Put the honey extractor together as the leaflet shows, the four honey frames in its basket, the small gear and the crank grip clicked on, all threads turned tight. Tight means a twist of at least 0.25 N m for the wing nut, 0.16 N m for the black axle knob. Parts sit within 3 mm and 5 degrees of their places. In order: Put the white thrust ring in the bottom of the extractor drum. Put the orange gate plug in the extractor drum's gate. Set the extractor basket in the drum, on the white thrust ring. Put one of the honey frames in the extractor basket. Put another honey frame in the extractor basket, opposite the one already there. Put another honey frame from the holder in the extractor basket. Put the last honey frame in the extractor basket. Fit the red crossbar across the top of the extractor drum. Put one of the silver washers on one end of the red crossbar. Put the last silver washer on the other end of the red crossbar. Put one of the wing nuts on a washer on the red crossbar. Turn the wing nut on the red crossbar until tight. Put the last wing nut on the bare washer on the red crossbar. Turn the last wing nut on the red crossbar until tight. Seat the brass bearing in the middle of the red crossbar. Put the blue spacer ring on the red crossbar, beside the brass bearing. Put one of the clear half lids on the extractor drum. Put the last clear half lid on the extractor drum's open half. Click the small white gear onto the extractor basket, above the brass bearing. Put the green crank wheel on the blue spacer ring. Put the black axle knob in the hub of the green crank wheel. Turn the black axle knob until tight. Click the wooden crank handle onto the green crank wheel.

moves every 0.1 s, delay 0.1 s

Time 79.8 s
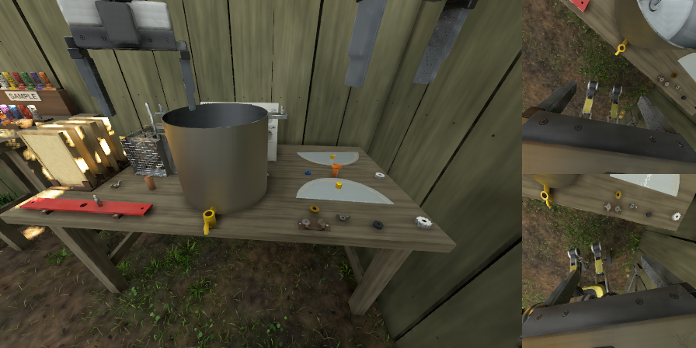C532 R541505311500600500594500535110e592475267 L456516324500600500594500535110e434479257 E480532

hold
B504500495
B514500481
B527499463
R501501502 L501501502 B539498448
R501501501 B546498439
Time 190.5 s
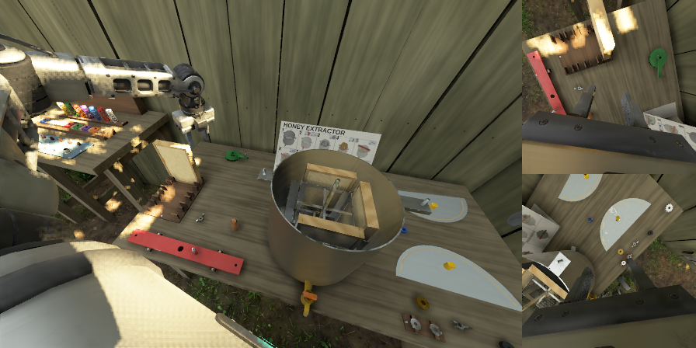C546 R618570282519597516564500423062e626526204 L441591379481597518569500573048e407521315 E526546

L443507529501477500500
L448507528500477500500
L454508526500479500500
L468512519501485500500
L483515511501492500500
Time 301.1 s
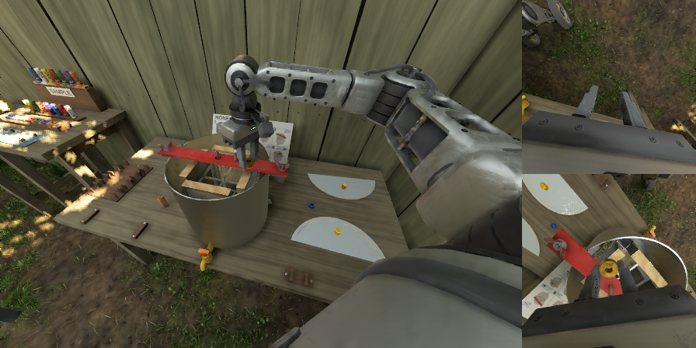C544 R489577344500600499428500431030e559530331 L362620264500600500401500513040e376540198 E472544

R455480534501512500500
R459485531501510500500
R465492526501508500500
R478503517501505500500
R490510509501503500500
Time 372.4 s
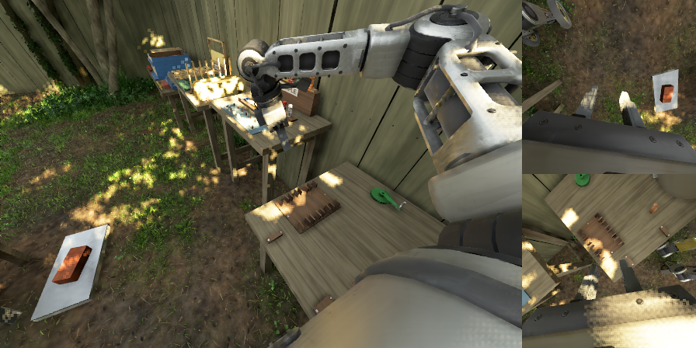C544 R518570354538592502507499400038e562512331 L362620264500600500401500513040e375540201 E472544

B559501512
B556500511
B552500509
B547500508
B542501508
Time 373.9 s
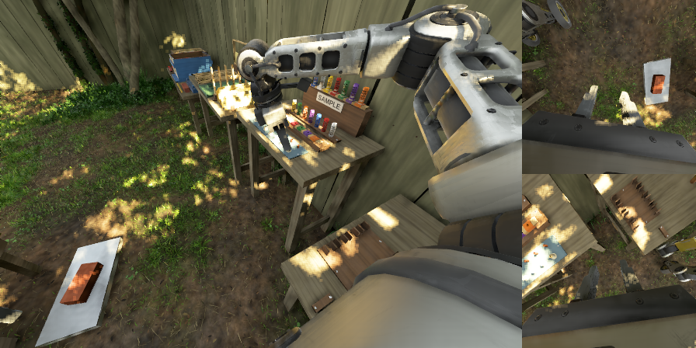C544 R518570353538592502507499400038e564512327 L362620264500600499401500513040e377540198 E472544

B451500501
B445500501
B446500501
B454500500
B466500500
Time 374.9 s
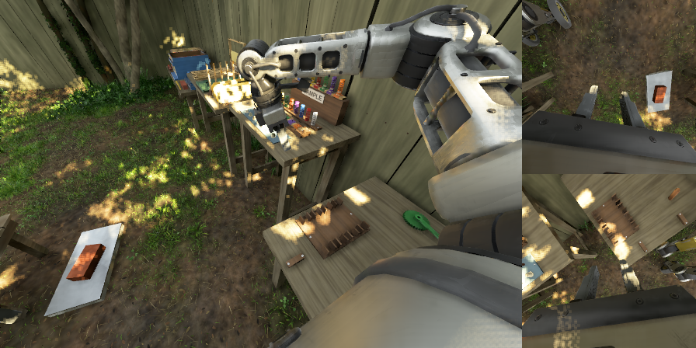C544 R518570354538592502507499400038e564512328 L362620264500600500401500513040e377540198 E472544

hold
hold
hold
R500502500 L500502500
R500506500e500506500 L500506500e500506500
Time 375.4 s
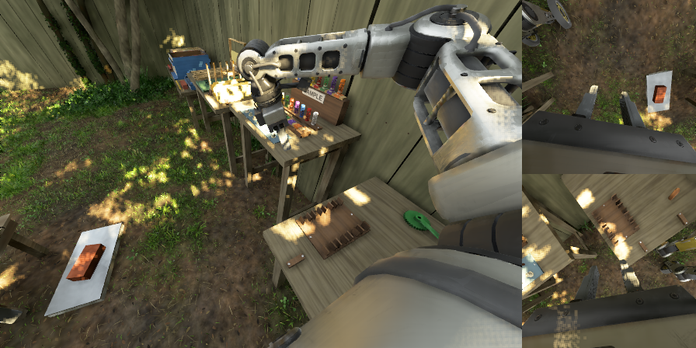C544 R518570354538592502507499400038e564512328 L362620264500600500401500513040e376540198 E472544

R500513500e500513500 L500513500e500513500
R500519500e500519500 L500519500e500519500
R500523500e500522500 L500523500e500522500
R500526500e500524500 L500526500e500524501
R500525500e500524500 L500525500e500523501
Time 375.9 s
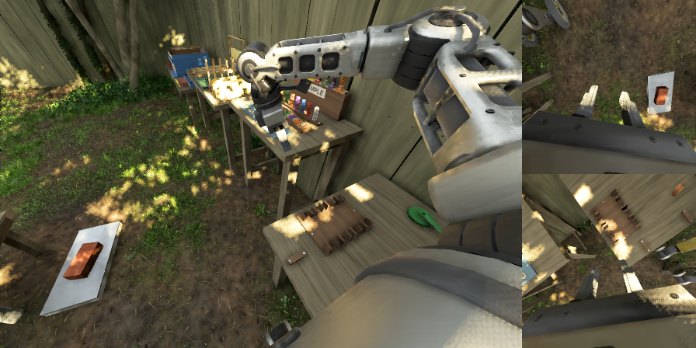C544 R518571354538592502507499400038e564511328 L362621264500600500401500513040e376539199 E472544

R500524500e500523500 L500524500e500523500
R500522500e500523500 L500522500e500523500
R500523500e500523500 L500523500e500523500
R500522500e500522500 L500522500e500522500
R500522500e500522500 L500522500e500522500
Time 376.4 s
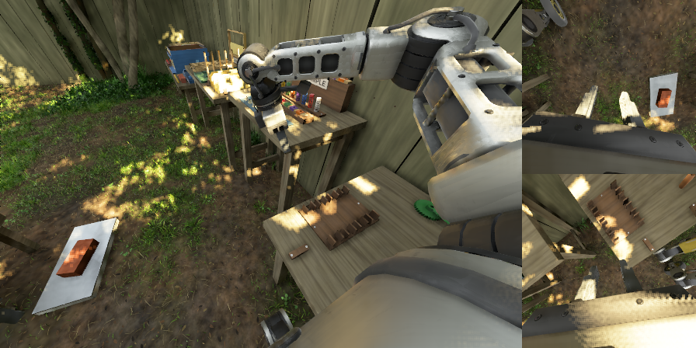C544 R518572354538592502507499400038e564511328 L362622264500600500401500513040e376539199 E472544

R500521500e500522500 L500521500e500522500
R500522500e500522500 L500522500e500522500
R500521500e500521500 L500521500e500522500
R500521500e500521500 L500521500e500521500
R500520500e500521500 L499519500e500520500
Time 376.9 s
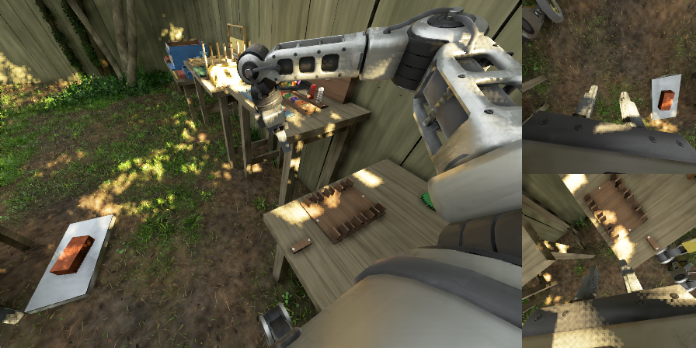C544 R518572354538592502507499400038e564511328 L362622264500600500401500513040e376539199 E472544

R500516500e500519500 L500516500e500519499
R500510500e500514499 L500510500e500515498
hold
hold
hold
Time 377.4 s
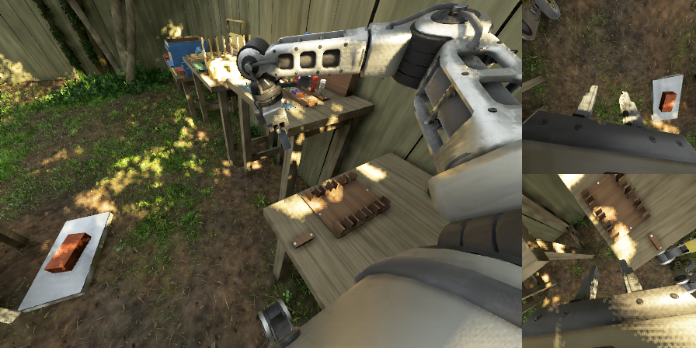C544 R518569354538592502507499400038e564512328 L362620264500600500401500513040e376540198 E472544

hold
hold
R507509499 L500501500
R515518498
R527530498500502500500
R536538497500504500500
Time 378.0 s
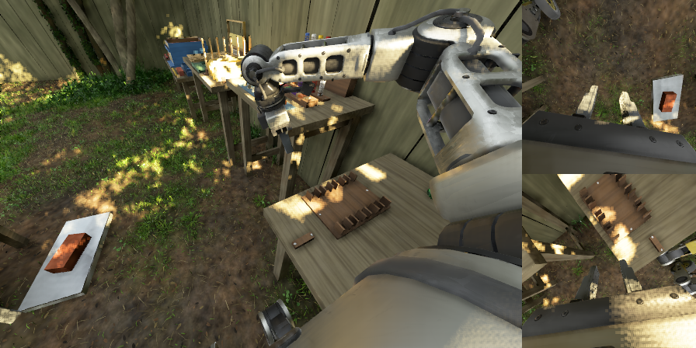C544 R521573353538592502507499400038e567513328 L362620264500600500401500513040e376540198 E472544

R545540497500506500500
R549538497500508501500
R553535497500510500500
R556531497500513500500
R558525497500516499500
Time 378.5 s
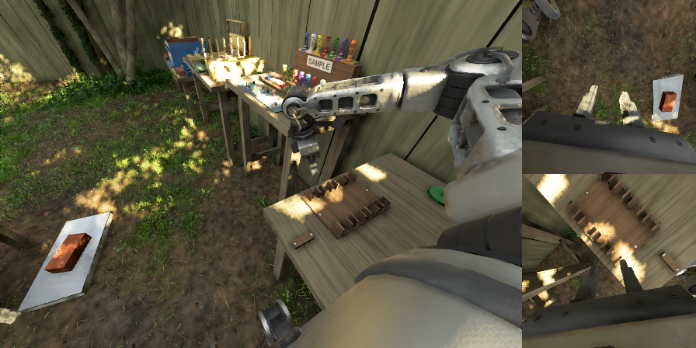C544 R545593352538592497495499400038e586523321 L362620264500600500401500513040e376540198 E472544

R560521496500518498500e530508477
R561516495499519497500
R561512494499520496500
R562510492498520495500
R563508491497519494500
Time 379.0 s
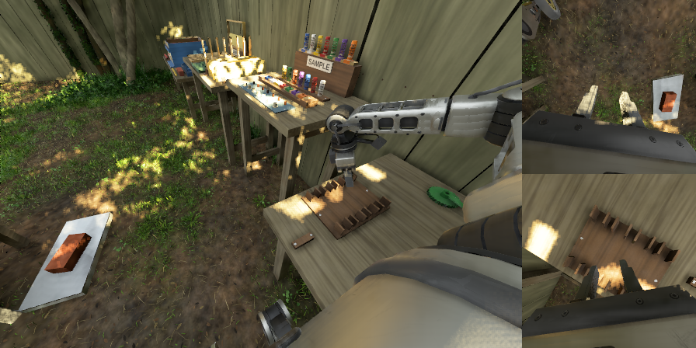C544 R577604349538591484462499408038e602529309 L362620264500600500401500513040e376540198 E472544

R563505489496518494500
R562502488496517494500
R562500487496515493500
R562498486495513493500
R562496486494510494500
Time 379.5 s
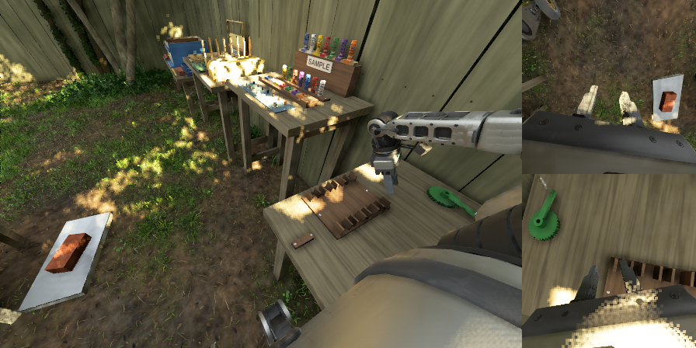C544 R611607343539585464434499425038e609532300 L362620264500600500401500513040e376540198 E472544

R562494486494507494500
R562493486495503495500
R562492486496500495500
R563492486496498495500
R562492487496496496500
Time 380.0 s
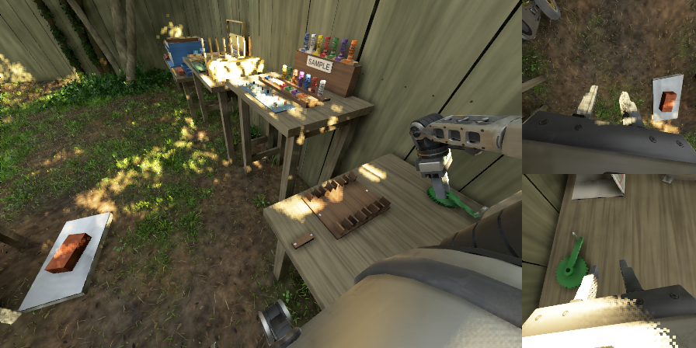C544 R645603336542577452426499433038e611533297 L362620264500600500401500513040e376540198 E472544

R556494488496495496500
R548497490497495497500
R532503495498495498500
R516507499
R505507501
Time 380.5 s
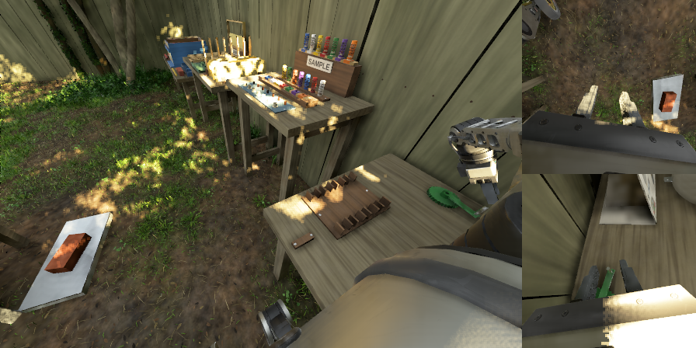C544 R672601329550571450430499429038e609534300 L362620264500600500401500513040e376540198 E472544

hold
hold
hold
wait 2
R499500500
hold
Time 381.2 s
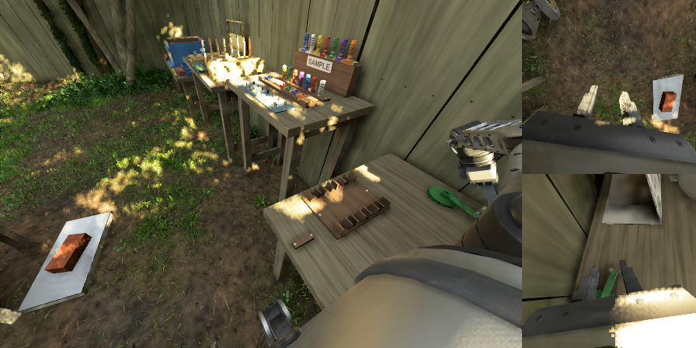C544 R673603330551571451431499428038e608536302 L362620264500600500401500513040e376540198 E472544

R499501500
hold
hold
R501507500500500499500
R502515499
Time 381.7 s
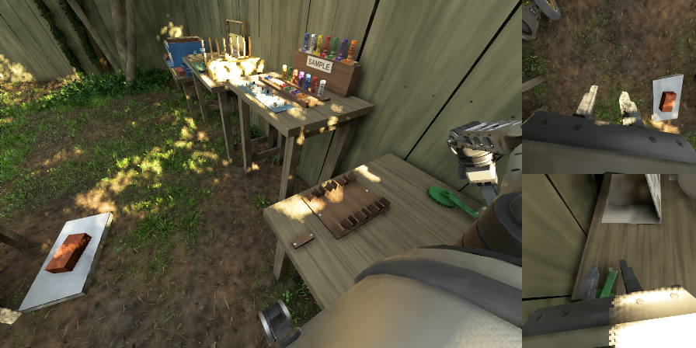C544 R673603330551571451431499428038e608535302 L362620264500600500401500513040e376540198 E472544

R502520499
R501520500501500500500
R500519500
R500516500
R500509500
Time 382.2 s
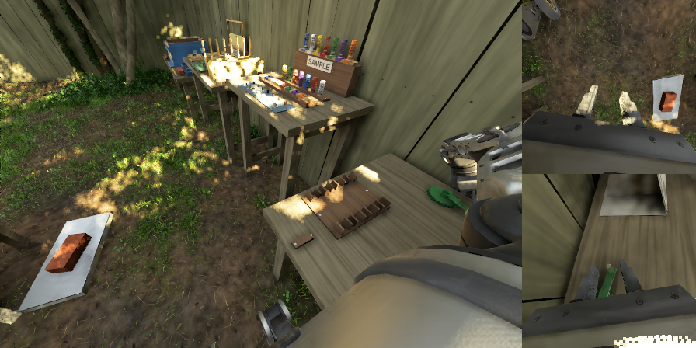C544 R673613329551571451431500428038e603543306 L362620264500600500401500513040e376540198 E472544

R500503501
hold
R500500500500500500462
hold
hold
